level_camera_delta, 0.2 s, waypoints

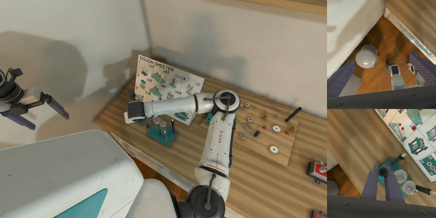R -164 707 407, -9 91 40, 98 0 22, 14. L -524 544 324, 0 100 0, 95 0 30, 128. Base. Camera 890, -8 84 54, 100 10 0

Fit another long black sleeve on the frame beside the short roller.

R500531500500500500486 L500498499500500500500 B500500500
